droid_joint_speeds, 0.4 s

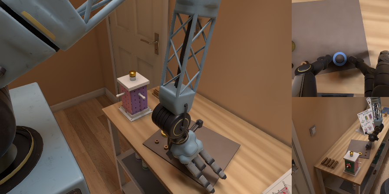R joints 0 55 -2 137 0 -34 88, 548 -19 858, 38 -3 -92, 1 -100 3, 51, tips 0 -39 176, 30 120 162, 0 36 178, -30 120 161. Torso joints 684. Base. Camera 158 -308 1474, 46 68 -57, 81 -58 -3

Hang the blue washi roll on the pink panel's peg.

[0.00, 0.02, 0.00, -0.01, 0.00, -0.01, 0.00, 0.65, 0.000, -0.001, -0.003, 0.000, 0.003, -0.002, 0.000, 0.000, 0.000, 0.000, -0.003, 0.003, 0.000, 0.000, 0.000, 0.000]
